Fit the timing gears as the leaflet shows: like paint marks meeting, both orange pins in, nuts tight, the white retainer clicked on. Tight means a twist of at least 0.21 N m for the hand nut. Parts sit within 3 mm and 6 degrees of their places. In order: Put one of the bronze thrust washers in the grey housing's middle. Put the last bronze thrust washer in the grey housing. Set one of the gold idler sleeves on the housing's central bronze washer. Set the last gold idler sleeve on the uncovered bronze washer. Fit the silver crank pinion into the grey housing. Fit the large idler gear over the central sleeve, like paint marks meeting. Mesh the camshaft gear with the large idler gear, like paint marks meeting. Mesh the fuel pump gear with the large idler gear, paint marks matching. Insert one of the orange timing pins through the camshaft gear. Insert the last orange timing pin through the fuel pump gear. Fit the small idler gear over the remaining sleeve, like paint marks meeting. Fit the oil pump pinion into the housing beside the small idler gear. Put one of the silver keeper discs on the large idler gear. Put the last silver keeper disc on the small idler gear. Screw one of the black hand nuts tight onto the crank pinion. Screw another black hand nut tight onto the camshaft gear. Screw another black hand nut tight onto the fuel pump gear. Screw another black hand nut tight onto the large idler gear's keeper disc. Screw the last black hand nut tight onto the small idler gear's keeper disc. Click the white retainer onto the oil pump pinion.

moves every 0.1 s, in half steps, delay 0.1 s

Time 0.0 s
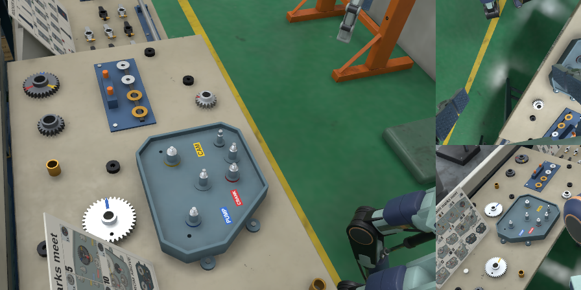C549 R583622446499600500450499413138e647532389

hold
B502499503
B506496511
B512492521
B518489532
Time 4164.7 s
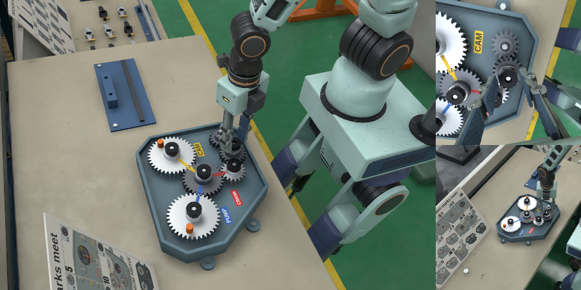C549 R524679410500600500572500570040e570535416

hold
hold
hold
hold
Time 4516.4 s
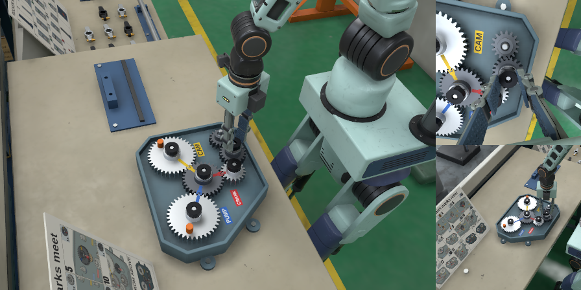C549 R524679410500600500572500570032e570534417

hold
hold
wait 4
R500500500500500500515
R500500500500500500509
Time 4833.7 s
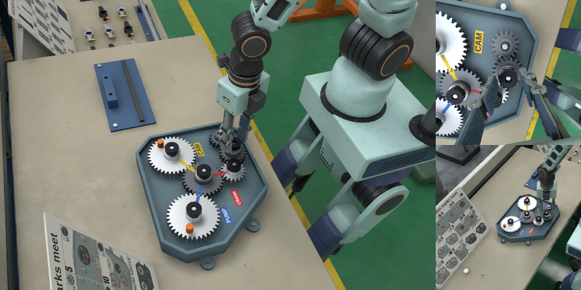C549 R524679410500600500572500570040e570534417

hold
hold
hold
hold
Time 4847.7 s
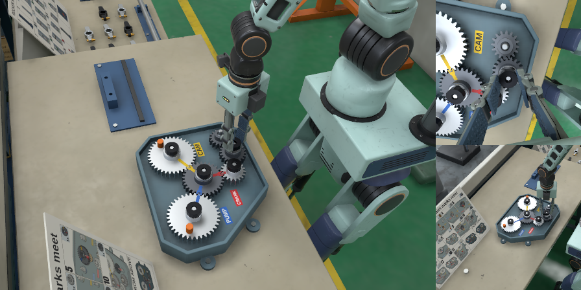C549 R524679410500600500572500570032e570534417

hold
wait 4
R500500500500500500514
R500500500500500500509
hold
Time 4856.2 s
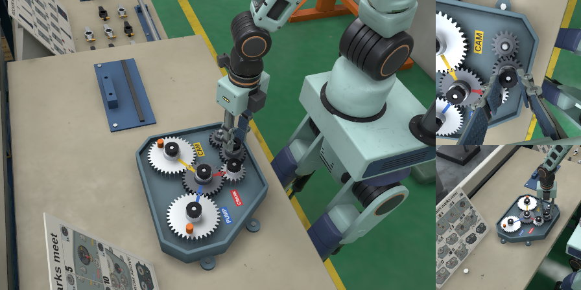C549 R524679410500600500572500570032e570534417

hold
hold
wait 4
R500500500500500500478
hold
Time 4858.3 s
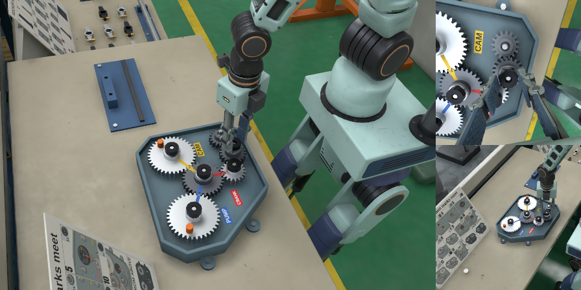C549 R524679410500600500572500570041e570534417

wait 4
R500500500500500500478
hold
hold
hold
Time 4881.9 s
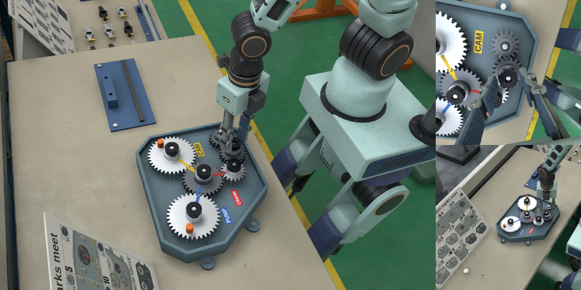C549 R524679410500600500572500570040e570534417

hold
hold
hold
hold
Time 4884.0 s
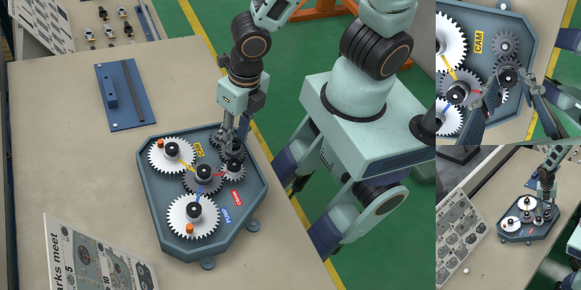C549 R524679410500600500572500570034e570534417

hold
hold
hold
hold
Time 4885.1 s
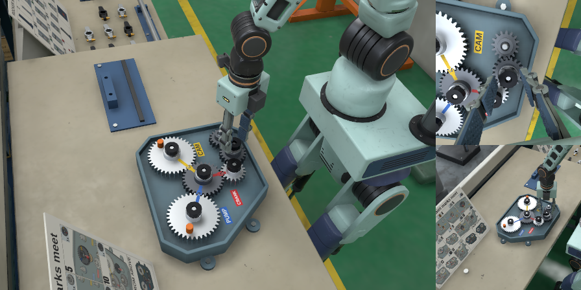C549 R524679410500600500572500570043e570534417

hold
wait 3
R500500500500500500478
hold
hold
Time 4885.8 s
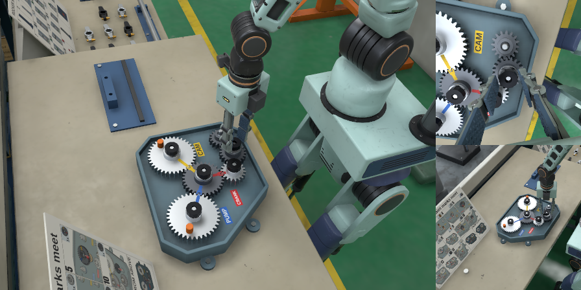C549 R524679410500600500572500570035e570534417

hold
hold
hold
hold
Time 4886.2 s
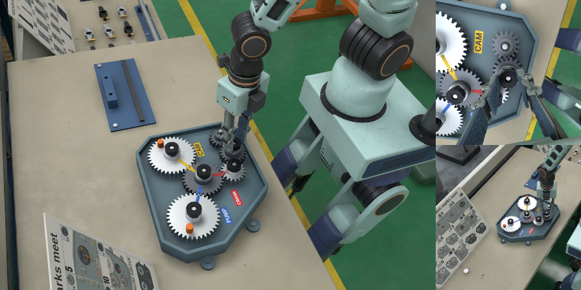C549 R524679410500600500572500570031e570534417

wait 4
R500500500500500500515
R500500500500500500509
hold
hold
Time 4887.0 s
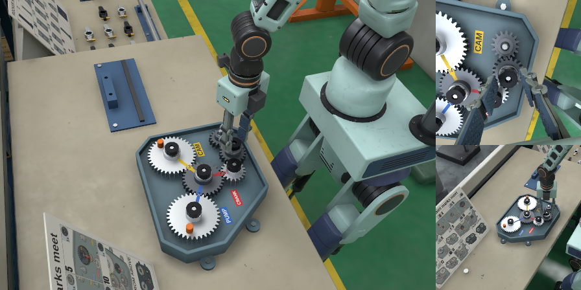C549 R524679410500600500572500570040e570534417

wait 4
R500500500500500500478
hold
hold
hold
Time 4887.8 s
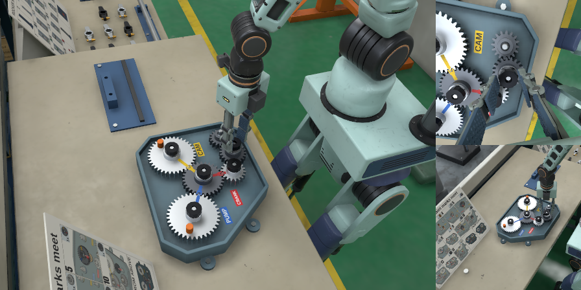C549 R524679410500600500572500570033e570534417

hold
hold
hold
hold
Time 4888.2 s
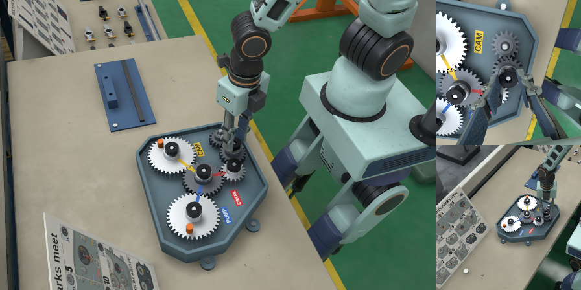C549 R524679410500600500572500570031e570534417

hold
hold
hold
R500500500500500500514
R500500500500500500509
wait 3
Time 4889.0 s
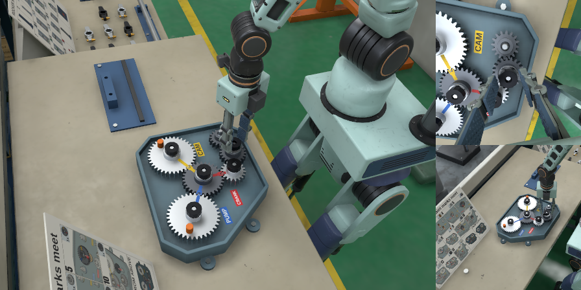C549 R524679410500600500572500570040e570534417

hold
hold
hold
R500500500500500500478
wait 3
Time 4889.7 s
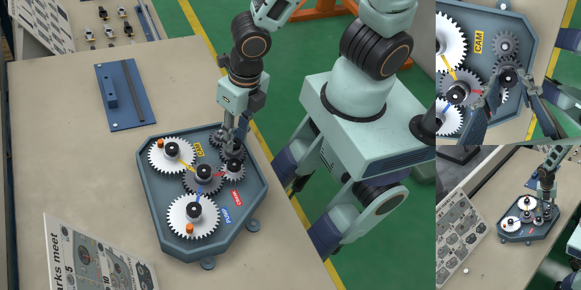C549 R524679410500600500572500570032e570534417

hold
hold
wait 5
R500500500500500500515
R500500500500500500509
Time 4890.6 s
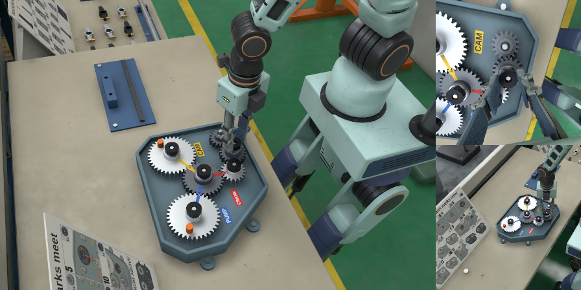C549 R524679410500600500572500570031e570534417

hold
hold
hold
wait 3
R500500500500500500478
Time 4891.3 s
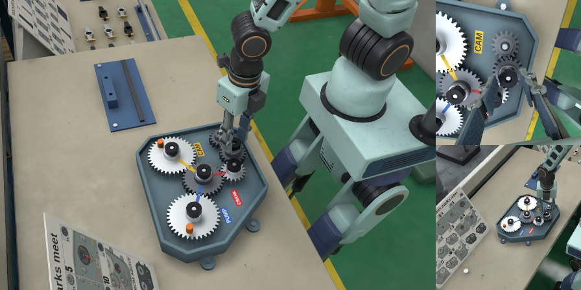C549 R524679410500600500572500570041e570534417

hold
hold
hold
hold
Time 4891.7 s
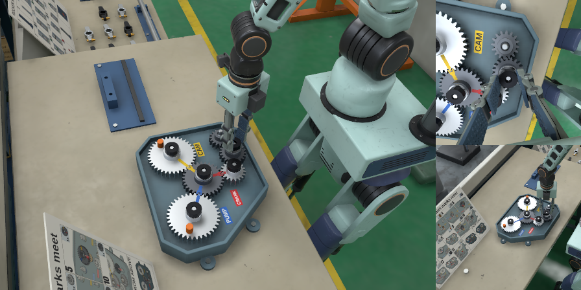C549 R524679410500600500572500570032e570534417

hold
hold
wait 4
R500500500500500500514
R500500500500500500509
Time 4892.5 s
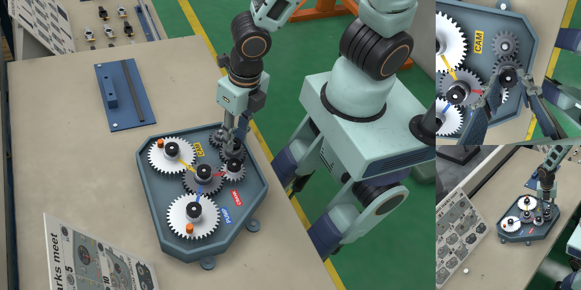C549 R524679410500600500572500570031e570534417

hold
hold
hold
hold
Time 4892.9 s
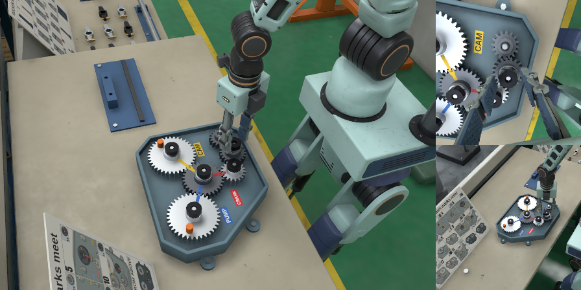C549 R524679410500600500572500570045e570534417

R500500500500500500505
hold
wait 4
R500500500500500500478
hold
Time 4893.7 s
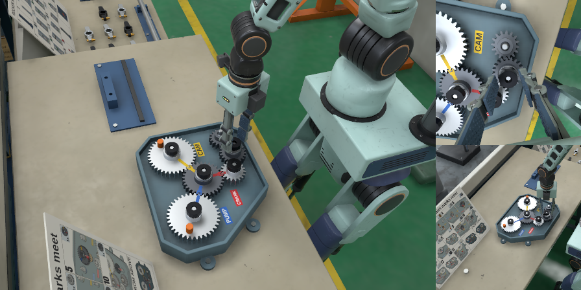C549 R524679410500600500572500570040e570534417

hold
hold
hold
hold
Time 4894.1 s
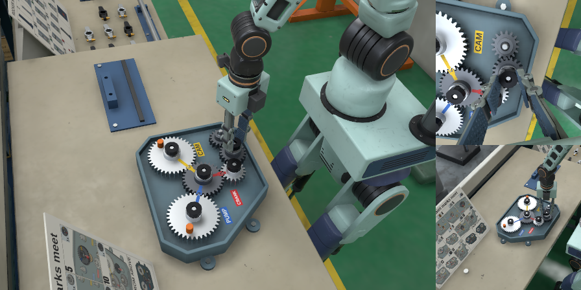C549 R524679410500600500572500570032e570534417

hold
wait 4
R500500500500500500515
R500500500500500500509
hold
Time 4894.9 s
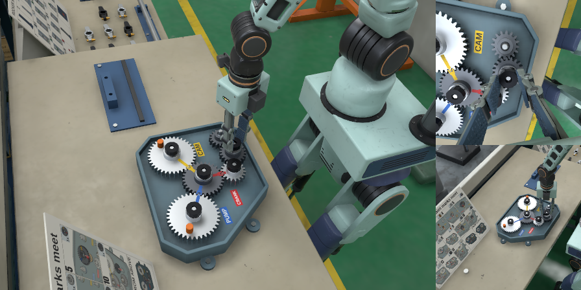C549 R524679410500600500572500570036e570534417

hold
hold
hold
hold
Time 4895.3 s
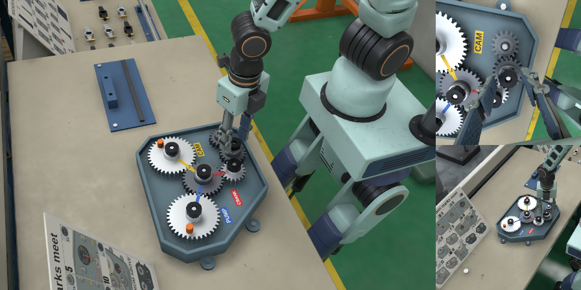C549 R524679410500600500572500570046e570534417

hold
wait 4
R500500500500500500478
hold
hold
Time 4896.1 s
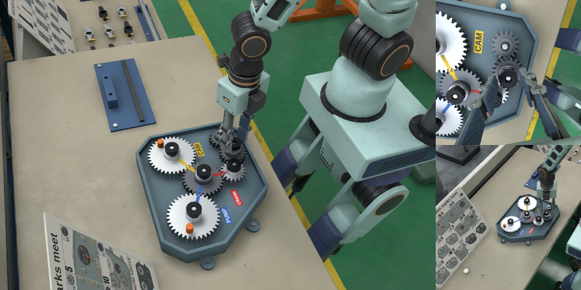C549 R524679410500600500572500570038e570534417

hold
hold
hold
hold
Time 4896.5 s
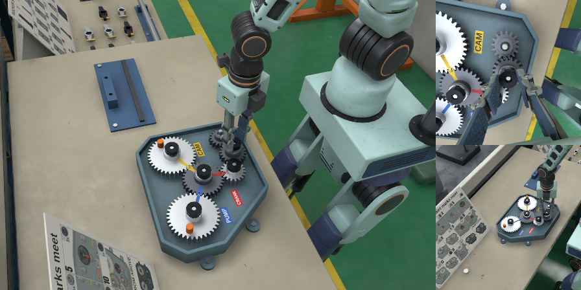C549 R524679410500600500572500570031e570534417

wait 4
R500500500500500500514
R500500500500500500509
hold
hold
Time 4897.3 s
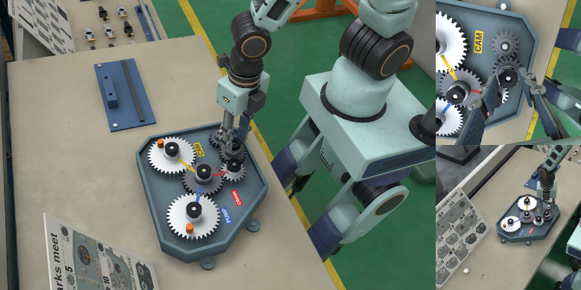C549 R524679410500600500572500570043e570534417

hold
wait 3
R500500500500500500478
hold
hold
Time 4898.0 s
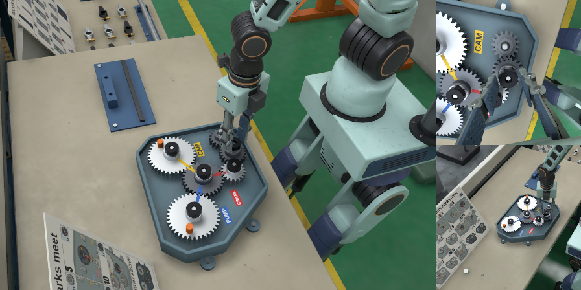C549 R524679410500600500572500570035e570534417

hold
hold
hold
hold
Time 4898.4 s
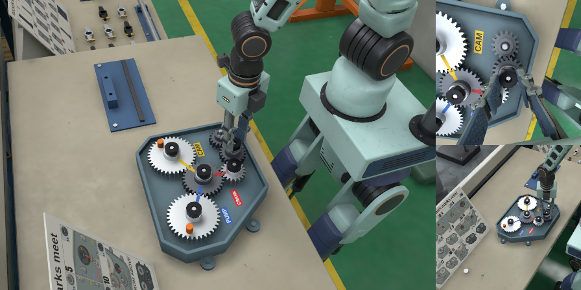C549 R524679410500600500572500570031e570534417

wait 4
R500500500500500500514
R500500500500500500509
hold
hold
hold
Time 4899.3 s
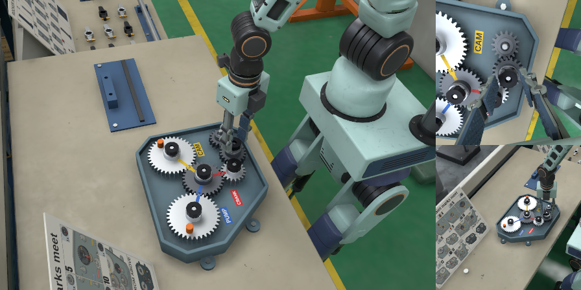C549 R524679410500600500572500570041e570534417

hold
hold
hold
R500500500500500500478
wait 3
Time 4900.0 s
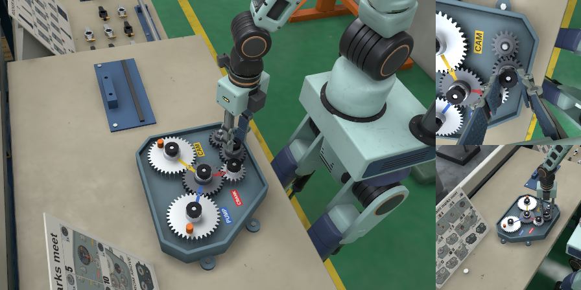C549 R524679410500600500572500570032e570534417

hold
hold
hold
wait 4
R500500500500500500514
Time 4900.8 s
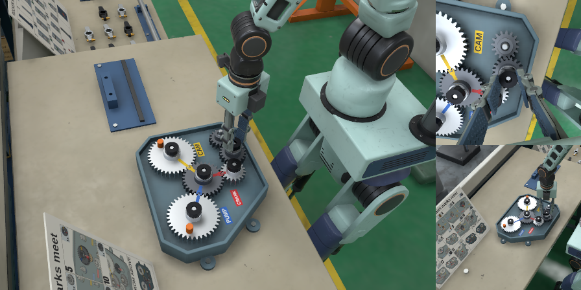C549 R524679410500600500572500570031e570534417

R500500500500500500509
hold
hold
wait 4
R500500500500500500478
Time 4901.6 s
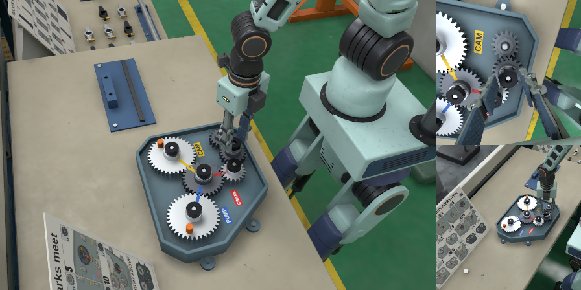C549 R524679410500600500572500570040e570534417

hold
hold
hold
hold
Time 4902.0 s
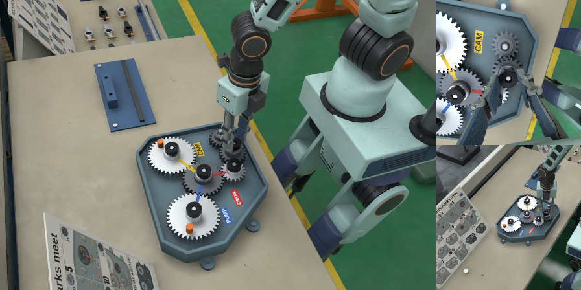C549 R524679410500600500572500570032e570534417

hold
hold
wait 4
R500500500500500500514
R500500500500500500509
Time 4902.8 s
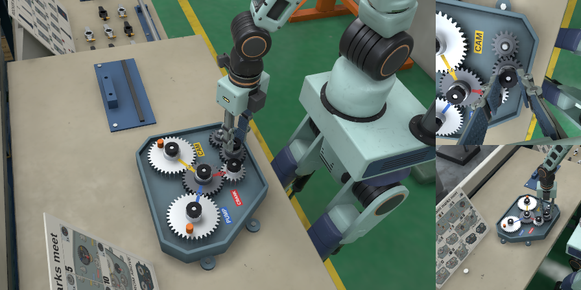C549 R524679410500600500572500570032e570534417

hold
hold
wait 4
R500500500500500500478
hold
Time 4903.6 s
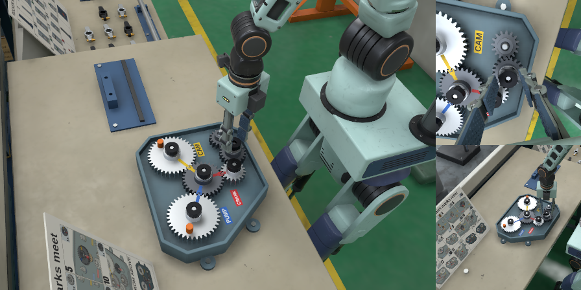C549 R524679410500600500572500570040e570534417

hold
hold
hold
hold
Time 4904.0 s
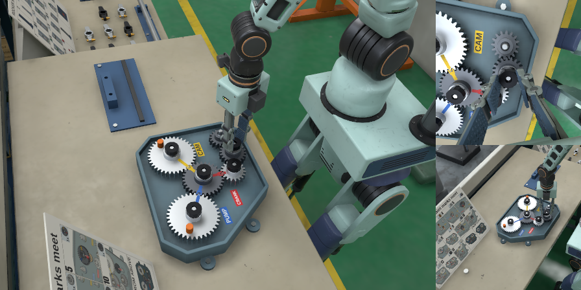C549 R524679410500600500572500570032e570534417

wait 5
R500500500500500500514
R500500500500500500509
hold
hold
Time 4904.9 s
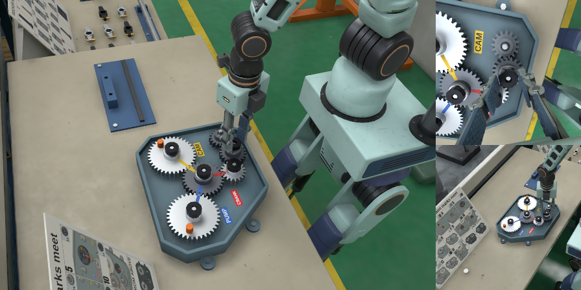C549 R524679410500600500572500570041e570534417

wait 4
R500500500500500500478
hold
hold
hold
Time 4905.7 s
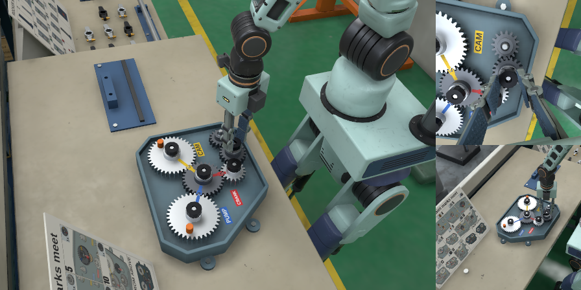C549 R524679410500600500572500570032e570534417

hold
hold
hold
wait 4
R500500500500500500514
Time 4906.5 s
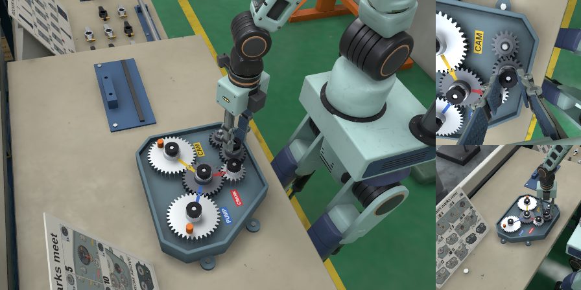C549 R524679410500600500572500570031e570534417

R500500500500500500509
hold
hold
hold
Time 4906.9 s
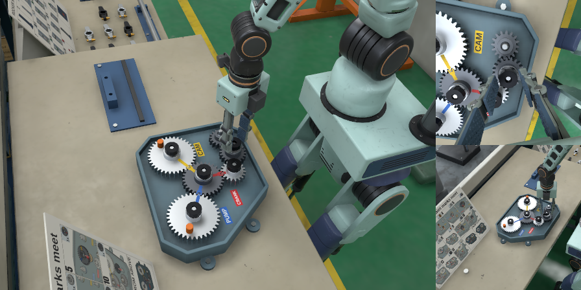C549 R524679410500600500572500570040e570534417

hold
hold
hold
R500500500500500500478
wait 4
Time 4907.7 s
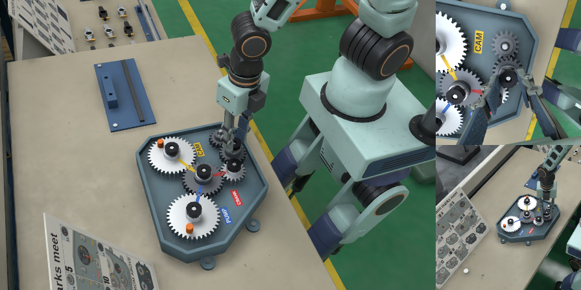C549 R524679410500600500572500570032e570534417

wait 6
R500500500500500500514
R500500500500500500509
hold
hold
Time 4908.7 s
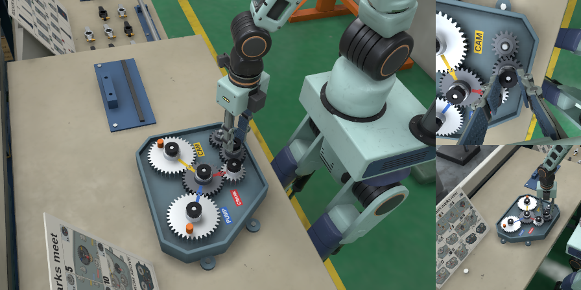C549 R524679410500600500572500570031e570534417

hold
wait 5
R500500500500500500478
hold
hold
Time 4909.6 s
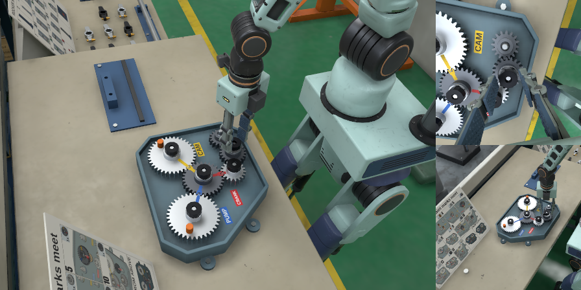C549 R524679410500600500572500570040e570534417

hold
hold
hold
hold
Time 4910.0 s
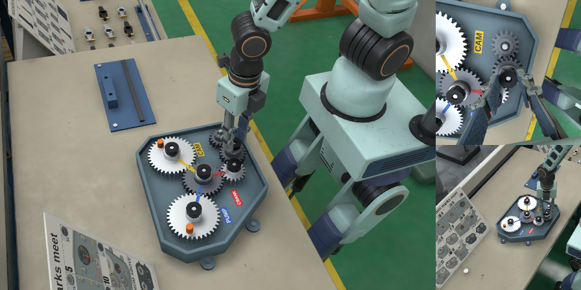C549 R524679410500600500572500570031e570534417

hold
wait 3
R500500500500500500515
R500500500500500500509
hold
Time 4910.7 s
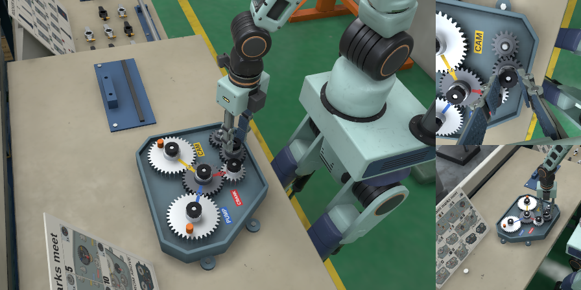C549 R524679410500600500572500570038e570534417

hold
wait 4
R500500500500500500478
hold
hold
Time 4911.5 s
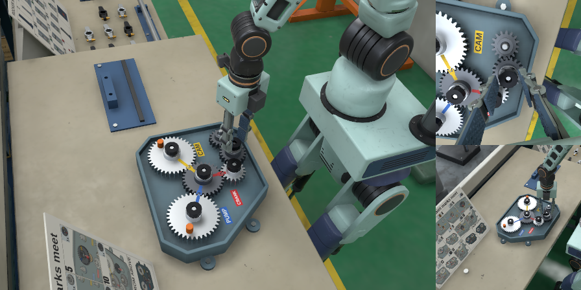C549 R524679410500600500572500570035e570534417

hold
hold
hold
hold
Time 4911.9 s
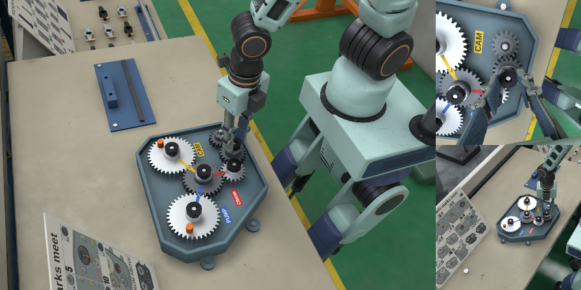C549 R524679410500600500572500570031e570534417

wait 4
R500500500500500500515
R500500500500500500509
hold
hold
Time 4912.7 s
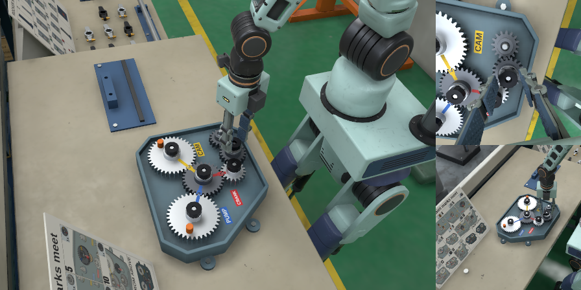C549 R524679410500600500572500570040e570534417

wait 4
R500500500500500500478
hold
hold
hold
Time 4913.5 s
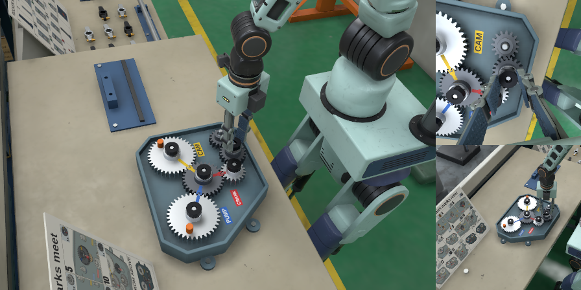C549 R524679410500600500572500570032e570534417

hold
hold
hold
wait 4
R500500500500500500515
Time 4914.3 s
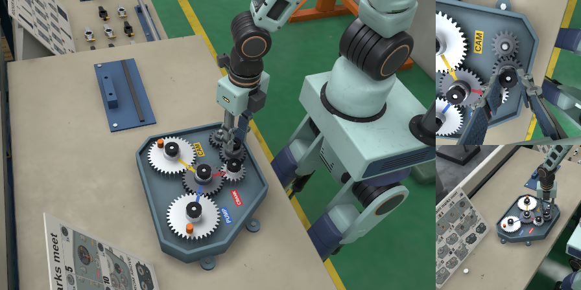C549 R524679410500600500572500570031e570534417

R500500500500500500509
hold
hold
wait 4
R500500500500500500478
